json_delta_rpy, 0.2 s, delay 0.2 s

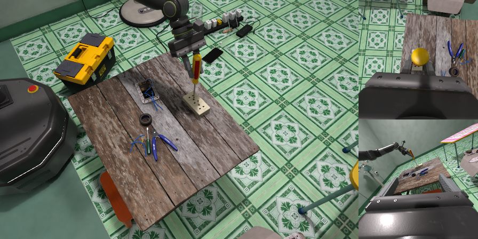R 617 50 558, -9 99 -7, 94 6 -35, 110. L 479 702 521, 58 -2 -82, -5 -100 0, 27. Camera 880 339 1080, -43 31 -85, 59 81 0

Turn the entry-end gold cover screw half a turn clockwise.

{"left": {"position": {"x": -0.2, "y": -0.5, "z": 0.2}, "rotation": {"roll": -0.1, "pitch": 0.2, "yaw": 12.8}, "grip": 0.00}}
